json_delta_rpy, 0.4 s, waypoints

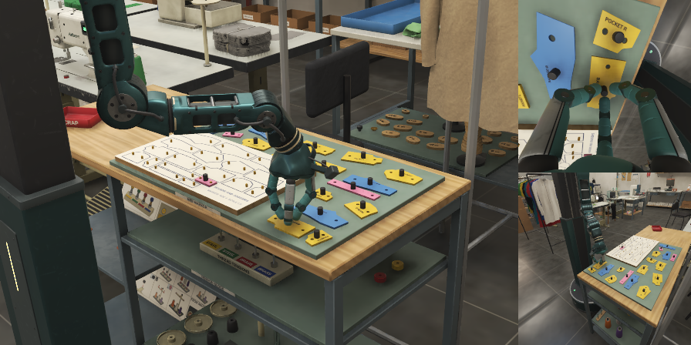R 350 -145 40, -11 3 -99, -96 27 11, 16, tips 0 -15 153, 15 9 153, -14 8 153. Base. Camera -480 -1097 725, 56 71 -42, 77 -64 -5

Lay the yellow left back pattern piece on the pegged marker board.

{"arm": {"position": {"x": -0.4, "y": 0.4, "z": -5.8}, "rotation": {"roll": -0.1, "pitch": -0.4, "yaw": 0.3}, "grip": 0.00, "thumb": {"thumb_x": 0.0, "thumb_y": 5.9, "thumb_z": -1.4}, "index": {"index_x": -8.1, "index_y": -4.8, "index_z": -1.7}, "middle": {"middle_x": 5.5, "middle_y": -3.2, "middle_z": -1.7}}, "base": {"forward": 0.0, "left": 0.0, "turn_left": 0.1}}
